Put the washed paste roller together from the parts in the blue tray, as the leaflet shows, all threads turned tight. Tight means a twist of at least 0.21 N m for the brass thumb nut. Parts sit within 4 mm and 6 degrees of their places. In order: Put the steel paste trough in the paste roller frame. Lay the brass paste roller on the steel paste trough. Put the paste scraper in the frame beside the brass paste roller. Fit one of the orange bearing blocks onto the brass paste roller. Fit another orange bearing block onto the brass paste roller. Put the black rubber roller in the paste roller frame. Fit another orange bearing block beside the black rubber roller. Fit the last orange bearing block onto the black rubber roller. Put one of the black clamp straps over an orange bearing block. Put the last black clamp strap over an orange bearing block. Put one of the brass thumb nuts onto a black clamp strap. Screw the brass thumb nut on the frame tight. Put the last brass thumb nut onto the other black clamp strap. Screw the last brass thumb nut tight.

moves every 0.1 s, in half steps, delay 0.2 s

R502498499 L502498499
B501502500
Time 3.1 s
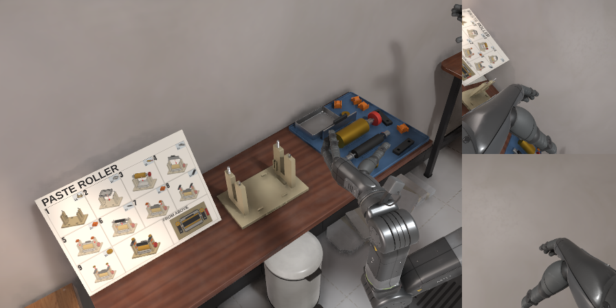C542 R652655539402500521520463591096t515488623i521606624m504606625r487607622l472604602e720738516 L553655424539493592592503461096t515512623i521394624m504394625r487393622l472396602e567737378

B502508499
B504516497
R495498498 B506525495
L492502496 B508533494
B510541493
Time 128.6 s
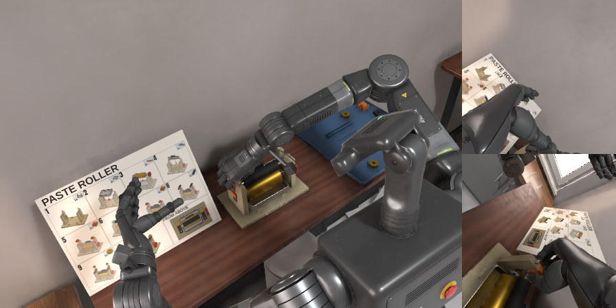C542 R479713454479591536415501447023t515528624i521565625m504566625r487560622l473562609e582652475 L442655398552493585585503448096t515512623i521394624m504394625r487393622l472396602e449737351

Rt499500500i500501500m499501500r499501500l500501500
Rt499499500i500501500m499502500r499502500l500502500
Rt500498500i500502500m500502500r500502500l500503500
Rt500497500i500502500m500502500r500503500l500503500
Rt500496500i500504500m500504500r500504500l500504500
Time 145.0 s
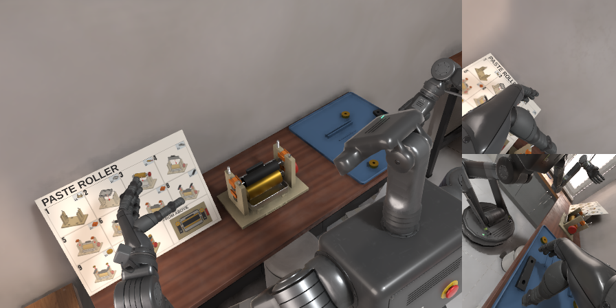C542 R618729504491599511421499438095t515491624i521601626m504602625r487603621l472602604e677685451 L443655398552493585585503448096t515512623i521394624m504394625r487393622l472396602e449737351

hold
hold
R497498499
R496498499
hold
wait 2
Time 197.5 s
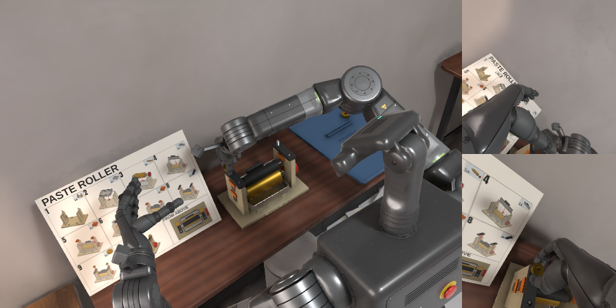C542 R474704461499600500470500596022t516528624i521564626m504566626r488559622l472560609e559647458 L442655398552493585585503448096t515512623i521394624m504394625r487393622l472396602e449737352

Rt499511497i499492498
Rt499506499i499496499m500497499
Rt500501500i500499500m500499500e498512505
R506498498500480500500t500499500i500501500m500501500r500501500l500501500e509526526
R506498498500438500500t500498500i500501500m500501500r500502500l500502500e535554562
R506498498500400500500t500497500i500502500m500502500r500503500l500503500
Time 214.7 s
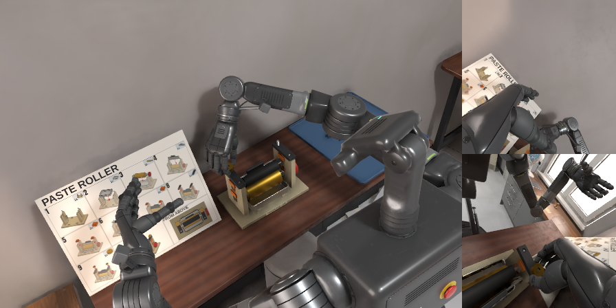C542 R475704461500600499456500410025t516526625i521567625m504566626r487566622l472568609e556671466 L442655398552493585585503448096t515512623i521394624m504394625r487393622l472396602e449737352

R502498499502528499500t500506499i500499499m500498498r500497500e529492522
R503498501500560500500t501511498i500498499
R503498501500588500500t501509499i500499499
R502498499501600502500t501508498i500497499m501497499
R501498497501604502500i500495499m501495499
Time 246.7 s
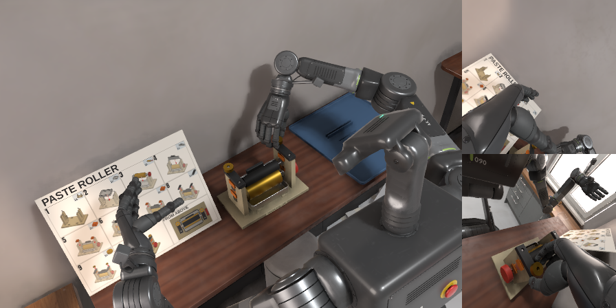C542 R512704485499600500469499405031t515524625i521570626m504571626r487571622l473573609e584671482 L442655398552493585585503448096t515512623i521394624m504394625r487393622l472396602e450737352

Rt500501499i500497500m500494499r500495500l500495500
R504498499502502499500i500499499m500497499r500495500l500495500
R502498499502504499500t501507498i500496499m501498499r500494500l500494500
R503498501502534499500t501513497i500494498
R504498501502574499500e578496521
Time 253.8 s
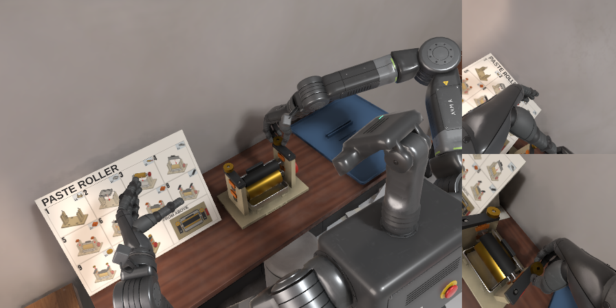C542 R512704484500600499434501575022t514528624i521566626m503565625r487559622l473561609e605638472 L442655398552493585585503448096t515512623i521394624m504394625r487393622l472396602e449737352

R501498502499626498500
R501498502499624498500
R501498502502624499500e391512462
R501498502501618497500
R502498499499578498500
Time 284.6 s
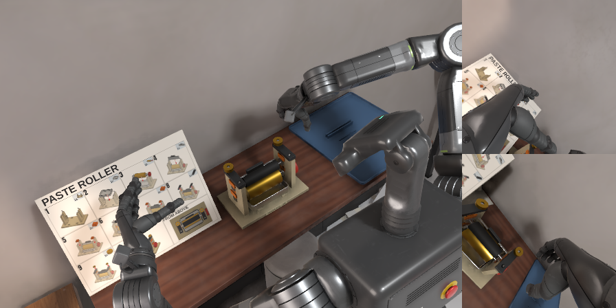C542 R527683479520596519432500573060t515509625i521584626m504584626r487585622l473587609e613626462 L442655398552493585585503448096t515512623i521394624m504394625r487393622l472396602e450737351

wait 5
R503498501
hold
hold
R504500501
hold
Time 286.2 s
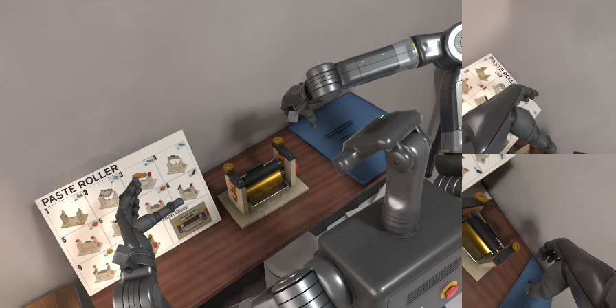C542 R529681479523595521432501573060t515509625i521584626m504584626r487585622l473587609e613625461 L442655398552493585585503448096t515512623i521394624m504394625r487393622l472396602e450737351

hold
hold
hold
hold
hold
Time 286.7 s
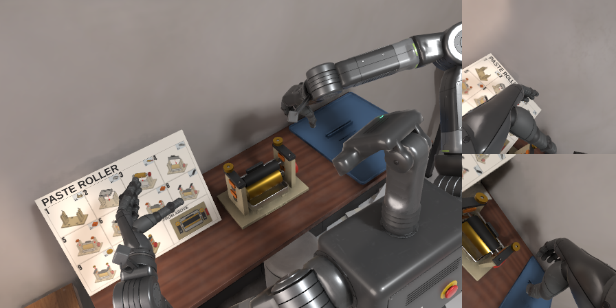C542 R529681479523595521432501573060t515509625i521584626m504584626r487585622l473587609e613625461 L442655398552493585585503448096t515512623i521394624m504394625r487393622l472396602e450737351

done
